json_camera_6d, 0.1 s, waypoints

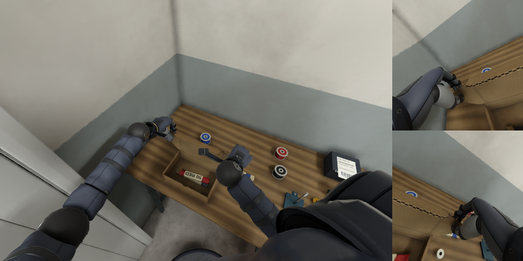R 149 118 707, 4 42 91, 59 -74 32, 10, tips 15 34 124, 23 58 125, 6 59 125, -10 41 66, -21 39 60. L -112 14 794, 18 48 86, -30 86 -41, 10, tips 15 -34 124, 24 -59 126, 6 -60 125, -10 -41 66, -21 -39 59. Base. Head -24 50. Camera 802, 0 -64 -77
{"right": {"position": [0.149, 0.118, 0.707], "rotation": [-0.809, -0.518, 0.279, 0.587, -0.744, 0.319], "gripper": 0.010, "thumb": [0.015, 0.034, 0.124], "index": [0.023, 0.058, 0.125], "middle": [0.006, 0.059, 0.125], "ring": [-0.010, 0.041, 0.066], "little": [-0.021, 0.039, 0.060]}, "left": {"position": [-0.112, 0.014, 0.794], "rotation": [0.936, 0.183, -0.302, -0.301, 0.860, -0.413], "gripper": 0.010, "thumb": [0.015, -0.034, 0.124], "index": [0.024, -0.059, 0.126], "middle": [0.006, -0.060, 0.125], "ring": [-0.010, -0.041, 0.066], "little": [-0.021, -0.039, 0.059]}, "base": [0.000, 0.000, 0.000], "head": [-0.420, 0.872]}

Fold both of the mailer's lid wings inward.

{"right": {"position": [0.149, 0.118, 0.706], "rotation": [-0.809, -0.516, 0.283, 0.586, -0.749, 0.310], "gripper": 0.004, "thumb": [0.015, 0.037, 0.124], "index": [0.023, 0.053, 0.125], "middle": [0.006, 0.055, 0.125], "ring": [-0.010, 0.040, 0.064], "little": [-0.021, 0.040, 0.059]}, "left": {"position": [-0.112, 0.014, 0.794], "rotation": [0.934, 0.185, -0.304, -0.304, 0.859, -0.412], "gripper": 0.004, "thumb": [0.015, -0.037, 0.124], "index": [0.024, -0.054, 0.126], "middle": [0.006, -0.056, 0.125], "ring": [-0.010, -0.040, 0.066], "little": [-0.021, -0.039, 0.058]}, "base": [0.000, 0.000, 0.000], "head": [-0.413, 0.871]}
